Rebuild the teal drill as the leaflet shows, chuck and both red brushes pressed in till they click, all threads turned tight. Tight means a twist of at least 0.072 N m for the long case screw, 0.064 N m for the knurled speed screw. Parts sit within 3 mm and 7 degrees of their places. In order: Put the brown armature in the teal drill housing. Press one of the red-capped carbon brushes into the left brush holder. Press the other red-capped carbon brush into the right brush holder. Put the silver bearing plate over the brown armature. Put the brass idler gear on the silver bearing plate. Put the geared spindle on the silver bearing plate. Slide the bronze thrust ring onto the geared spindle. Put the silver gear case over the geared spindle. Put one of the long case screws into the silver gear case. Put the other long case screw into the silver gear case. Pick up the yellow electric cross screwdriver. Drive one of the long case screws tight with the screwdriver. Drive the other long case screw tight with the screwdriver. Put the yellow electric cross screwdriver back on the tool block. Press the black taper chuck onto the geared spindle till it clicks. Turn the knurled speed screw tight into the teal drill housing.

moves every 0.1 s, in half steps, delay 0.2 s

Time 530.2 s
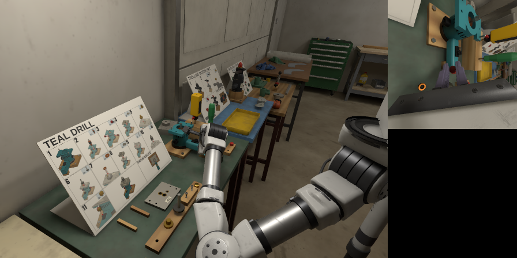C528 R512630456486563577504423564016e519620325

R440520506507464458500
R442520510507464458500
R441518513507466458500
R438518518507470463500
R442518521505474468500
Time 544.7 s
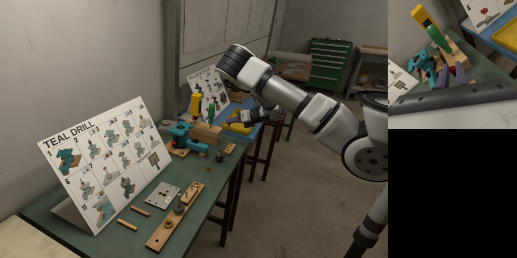C528 R545616489436553555575529560016e530537406

R463454510457534485500e463510439
R461456511457534485500e479502459
R459456510457534483500e493490477
R456458509457536483500e500492496
R454462508457534485500
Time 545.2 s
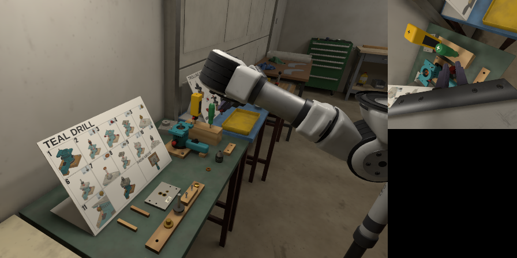C528 R536603492461581544592534520016e517537387

R452466508457534485500
R450468509456534485500
R447470508456534485500
R445472509457534485500
R445476509465528488500
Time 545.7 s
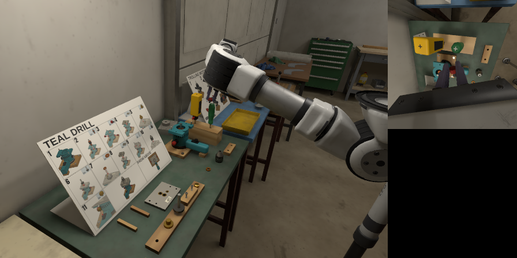C528 R522593494483597517596520480016e520537392

R448478510473524491500
R452480508478518494500
R459484510484512498500
R471490507491506499500
R486496501496502501500
